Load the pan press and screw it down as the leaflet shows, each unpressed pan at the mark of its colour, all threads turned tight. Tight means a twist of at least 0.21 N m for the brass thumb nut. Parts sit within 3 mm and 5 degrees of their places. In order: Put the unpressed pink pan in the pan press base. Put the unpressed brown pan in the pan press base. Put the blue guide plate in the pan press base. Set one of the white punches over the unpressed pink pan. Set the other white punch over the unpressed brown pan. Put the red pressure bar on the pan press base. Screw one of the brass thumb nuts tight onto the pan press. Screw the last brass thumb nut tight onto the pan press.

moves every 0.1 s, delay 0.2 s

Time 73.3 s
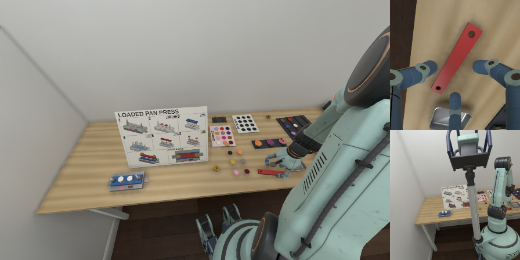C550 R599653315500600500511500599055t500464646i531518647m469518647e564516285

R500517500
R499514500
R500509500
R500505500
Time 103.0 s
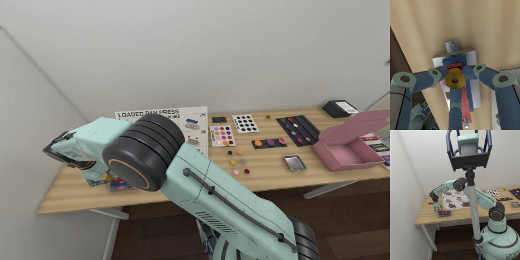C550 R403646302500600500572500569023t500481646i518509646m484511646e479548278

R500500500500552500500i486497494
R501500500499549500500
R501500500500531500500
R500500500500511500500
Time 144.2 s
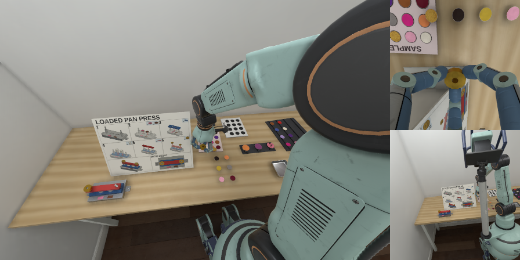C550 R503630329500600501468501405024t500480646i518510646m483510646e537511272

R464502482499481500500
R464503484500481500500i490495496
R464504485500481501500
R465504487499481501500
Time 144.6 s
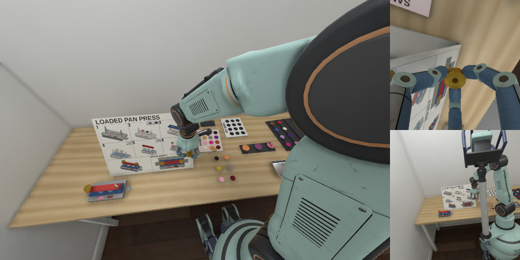C550 R489630322501600500493500400024t500480646i518510646m483510646e533512272

R465505487499481500500
R464505487500481500500
R464505487500482501500
R464505488500482501500
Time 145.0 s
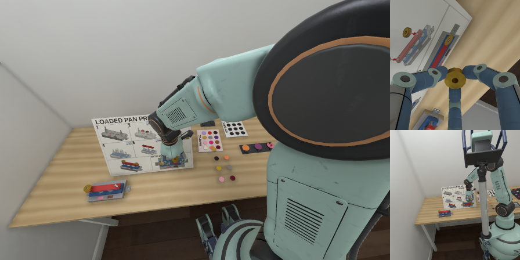C550 R471633315501600500525500403024t500481646i518510646m483510646e525514275

R464505488500481501500
R463505487500481501500
R463505487500482500500
R461505487500481500500
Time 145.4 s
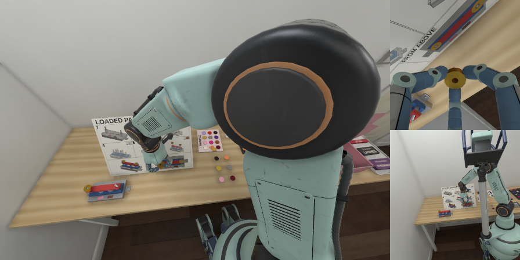C550 R458635311500600500548500412024t500481646i518510646m483510646e516518277

R460504486500481501500
R457504485500481501500
R456504485500482500500i491493495
R453505483500482500500
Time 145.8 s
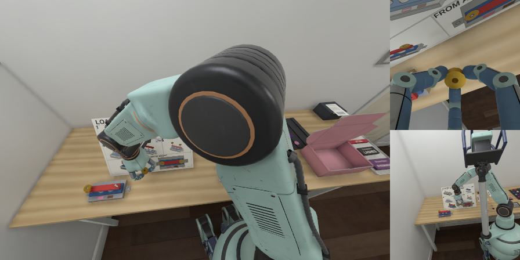C550 R440637305500600500571500429024t500481646i518510646m483510646e504524277

R450506482500482501500
R456508484500485501500
R467510488499491501500
R481508493499496501500
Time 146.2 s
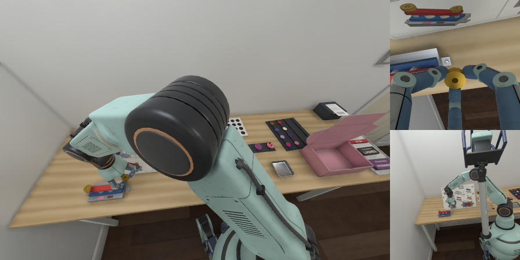C550 R420639298501600501587500451024t500480646i518510646m483510646e490534275

R493504497
hold
hold
R500499501
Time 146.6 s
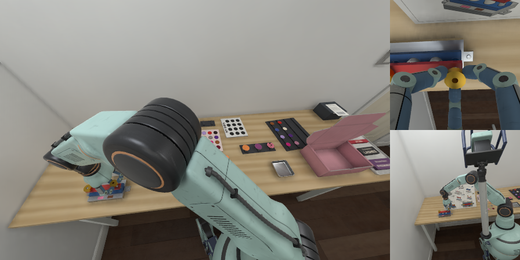C550 R413642295500600500590500456024t500480646i518510646m483510646e487537275

hold
hold
R500500500
hold
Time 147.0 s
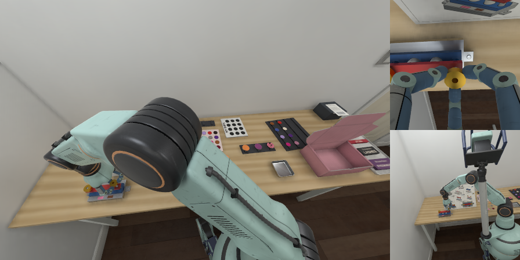C550 R413642295500600500590500456024t500480646i518510646m483510646e487537275

R500501499
R501502498
R501504498
R500505499
R500507499
R500508500
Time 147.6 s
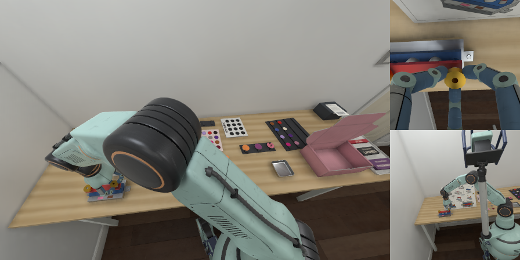C550 R413644295500600500590500456024t500480646i518510646m483510646e486538275

R500506500
R500503500
hold
hold
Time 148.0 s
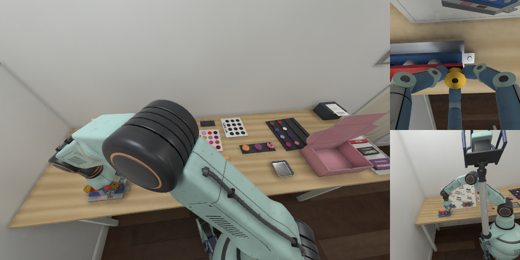C550 R413646295500600500590500456024t500481646i518510646m483510646e486539275

Ri490495496m509494496
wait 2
R500501500500523500500t500510495i488493494m511493494
R500501500500547500500t500511495m512492494
R500501500500556500500
R500501500500556500500
R500501500499557500500
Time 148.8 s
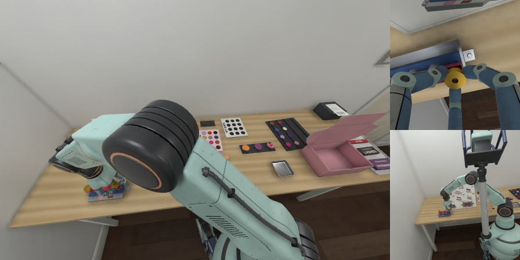C550 R413646295500600500562500422023t500481646i518510646m483510646e486539275

R500501500499556500500
R500501500499556500500
R500501500500556500500
R500501500500556500500
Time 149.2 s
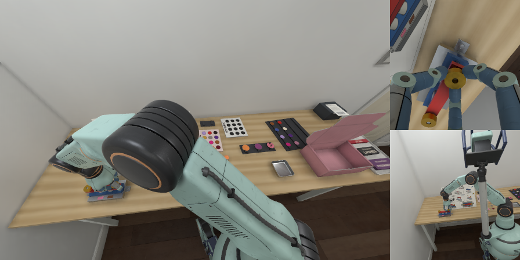C550 R413646295500600500483500401023t500481646i518510646m483510646e485539275

R500501500499557500500
R500501500499556500500
R500501500499557500500
R500501500500557500500
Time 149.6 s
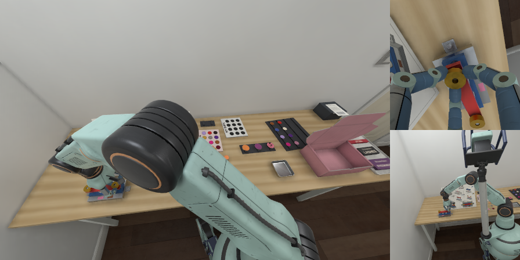C550 R413646295500600500411500455023t500481646i518510646m483510646e485539275

R500501500500556500500
R500501500499555500500
R500501500499556500500
R500501500500557500500
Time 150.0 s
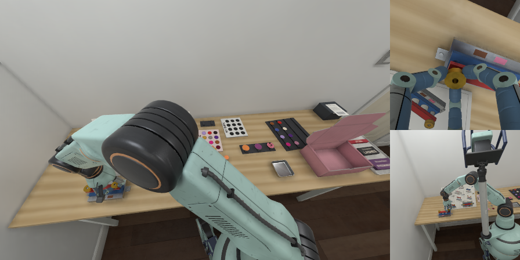C550 R413646295500600500403500526023t500481646i518510646m483510646e485539275

R500501500500557500500
R500501500500556501500
R500501500500555501500
R500501500500556500500
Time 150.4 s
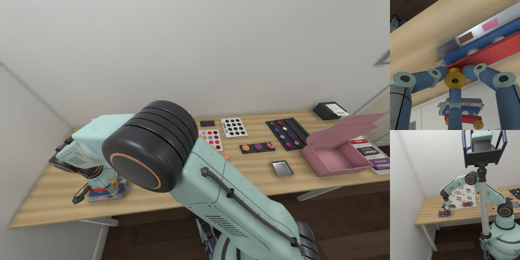C550 R413646295500600500464500593023t500481646i518510646m483510646e485539275

R500501500499557500500
R500501500499556500500
R500501500500556500500
R500501500500557500500
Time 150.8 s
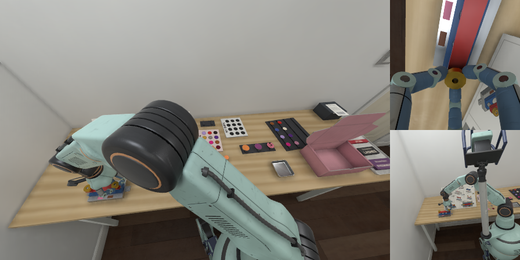C550 R413646295500600500545500589023t500481646i518510646m483510646e485539275

R500501500500556500500
R500501500500556500500i487494494m511491494
R500501500500553500500
R500501500500533500500
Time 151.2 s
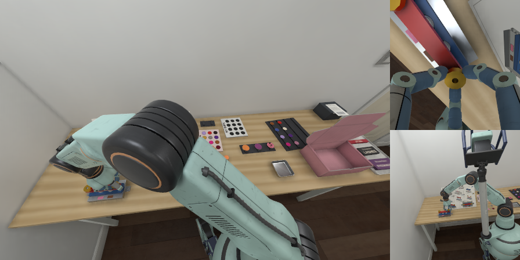C550 R413646295500600500593500536023t500481646i518509646m483510646e485539275

R500501500500512500500
hold
hold
R500500501500497500500t500508496i490495496m509494496
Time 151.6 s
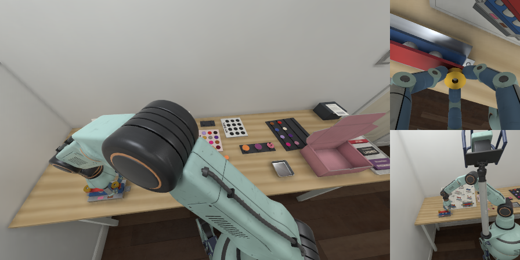C550 R413646295500600500600500496023t500481646i518510646m483510646e485539275

R499498501500495500500t500503499i497498499m503498499
R499498501500495500500t500499500i501500500m499501500
R500499501500495500500t500497500i503501500m498501500
R500499501500494500500t500495500i505502500m496502500
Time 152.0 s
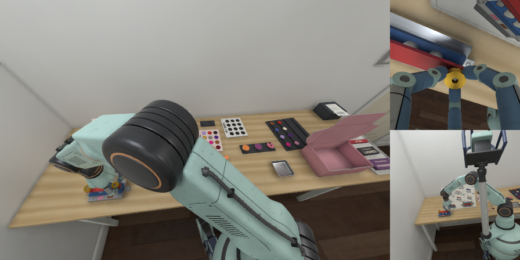C550 R413646295500600500600500500025t500480646i518511646m482510647e485539275

R500499500500491500500
R500500500501482500500i502501500
R500500500501471500500t500498500m498501500
R500500500500459500500t500498500i501500500
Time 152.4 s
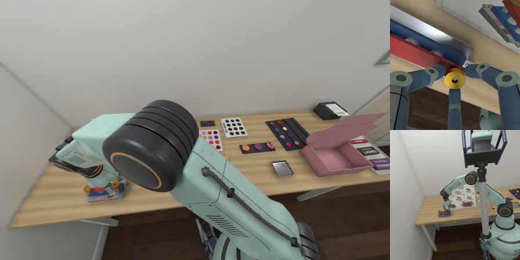C550 R413646295500600500599500512034t500475646i522513646m478512647e486539275

R500500500500452500500i501501500m499501500
R500500500500448500500
R500500500500447500500
R500500500500448500500
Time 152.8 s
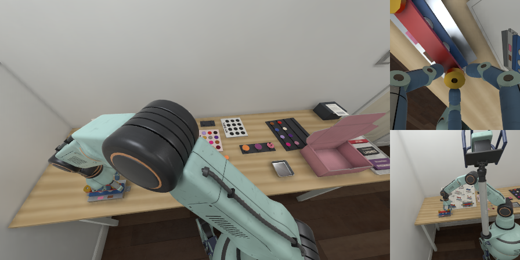C550 R413646295500600500565500576037t500473646i523513646m477513647e486539275

R500500500500449500500
R500500500501448500500
R500500500501447500500
R500500500500447500500
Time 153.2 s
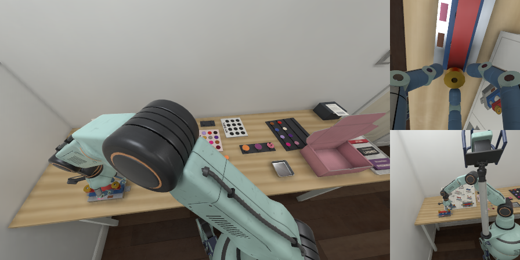C550 R413645295500600500503500600037t500473646i523514646m477513647e486539275

R500500500500447500500
R500500500500448500500
R500500500501447499500
R500500500501448499500
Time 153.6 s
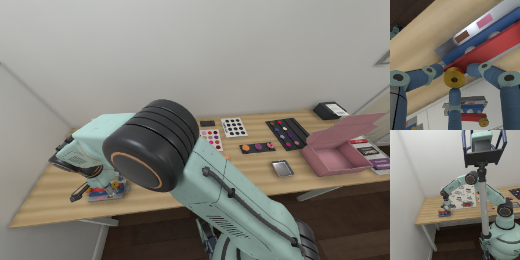C550 R413645295500600500424500565037t500473646i523514646m477513647e486539275

R500500500500447500500
R500500500500447500500
R500500500500448500500
R500500500500448500500
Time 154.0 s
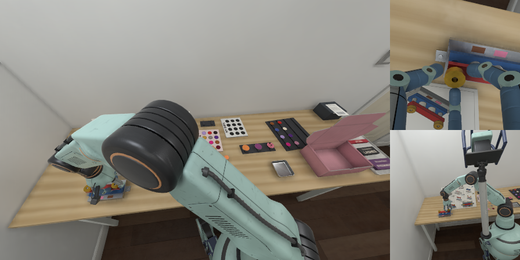C550 R413645295500600500400500493037t500473646i523514646m477513647e486539275

R500500500500447500500
R500500500501447500500
R500500500501448500500
R500500500501448500500
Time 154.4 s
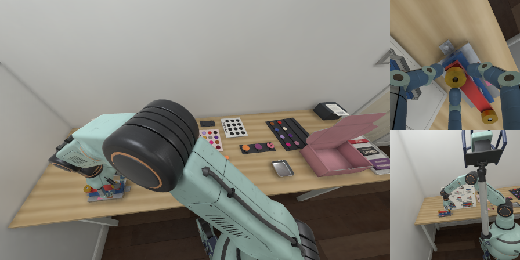C550 R413645295500600500435500424037t500473646i523514646m477513647e486539275

R500500500500447500500
R500500500500448500500
R500500500501448500500
R500500500501448500500
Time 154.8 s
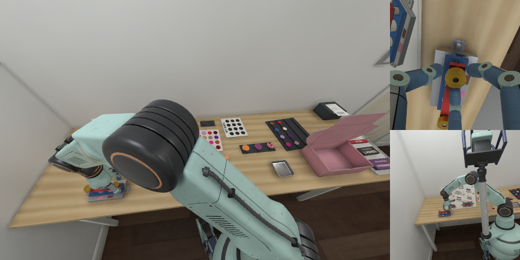C550 R413645295500600500498500400037t500473646i523514646m477513647e486539275

R500500500500448500500
R500501500500448500500
R500500500501452500500
R500500500501470500500
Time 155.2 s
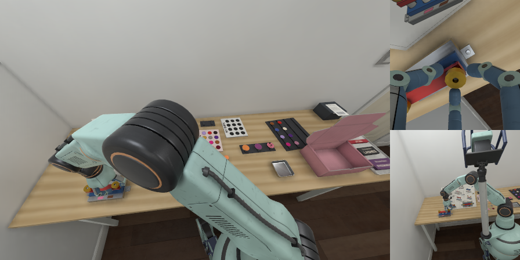C550 R413646295500600500576500435037t500473646i523514646m477513647e486539275

R500500500500488500500
hold
hold
R500500499500502500500t500504500i496497500m505497500
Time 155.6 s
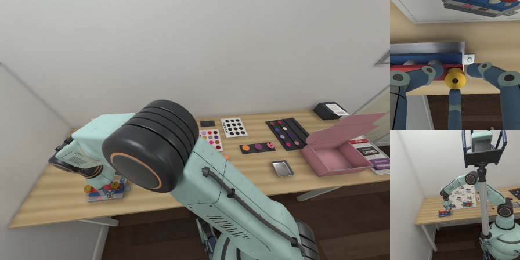C550 R413646295500600500591500458037t500473646i523514646m477513647e486539275

R500500499500503500500i492495500
R500500500500503500500t500504500i496498500
R500500500500503500500t500504500i496498500m505497499
R500500500500503500500t500504500i501500500m504498500
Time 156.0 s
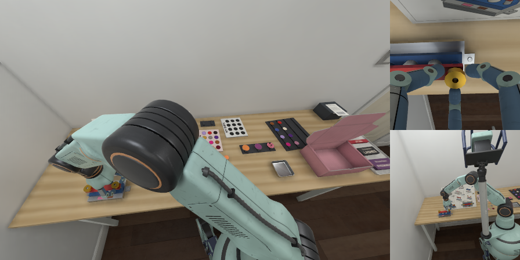C550 R413646295500600500589500455028t500477646i519511647m481511647e486539275

R500500500500504500500t500504500m501500500
R500500500500506500500t500502499i496498498m504498498
R500500500500509500500t500505497i489495495m509494495
R500500500500521500500t500509495i485492493m514491492
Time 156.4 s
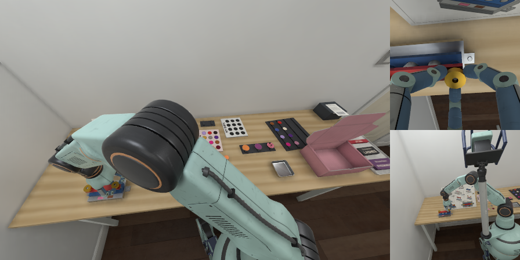C550 R413646295500600500586500450026t500480647i519511647m482511647e486539275

R500500500500534500500t500510496
R500500500500544500500t500509496m513491493
R500500500499549500500t500505498i491497497m509493496
R500500500499552500500t500506498i490497496m510493495
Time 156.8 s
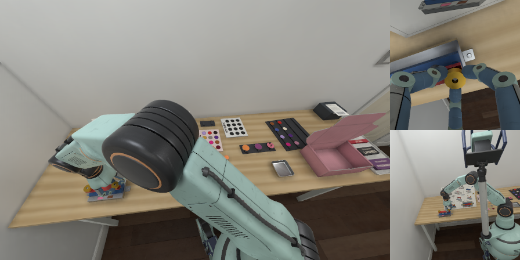C550 R413646295500600500563500422023t500481646i518509646m483510646e486539275

R500500500500552500500t500507497i488496495m511492494
R500500500500552500500t500508496i487495494m512491493
R500500500500551500500t500509496i486495494m513490493
R500500500500552500500
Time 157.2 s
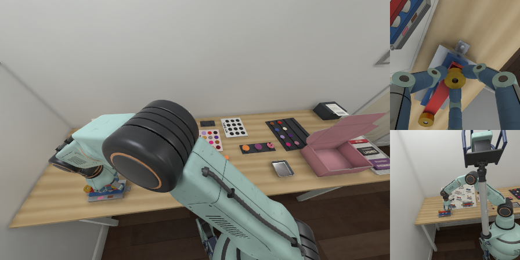C550 R413646295500600500481500402023t500480646i518509646m483510646e486539275

R499500500499552500500
R499500500499553500500
R500500500500553500500
R500500500500552500500
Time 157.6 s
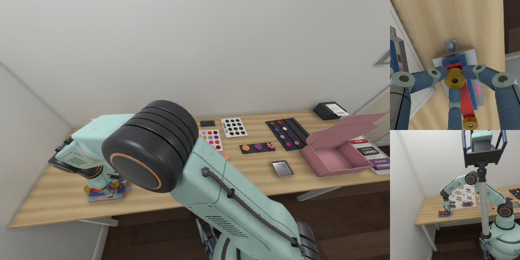C550 R413646295500600500417500444023t500480646i517509646m483509646e485539275

R500500500500553500500
R500500501500552500500
R500500500500552501500
R500500500500552501500
